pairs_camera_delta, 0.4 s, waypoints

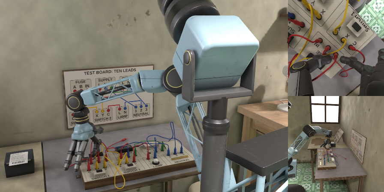R -247 288 1305, 16 97 19, -49 25 -84, 22, tips 0 -24 157, 30 124 157, 0 21 160, -30 124 158. Camera 1519, 0 -96 -27

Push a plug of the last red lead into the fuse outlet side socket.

position x=+1 y=-2 z=-2 grip=+9 thumb thumb_x=+0 thumb_y=-6 thumb_z=+1 index index_x=+0 index_y=+0 index_z=+0 middle middle_x=+0 middle_y=+6 middle_z=+0 ring ring_x=+0 ring_y=+1 ring_z=-1
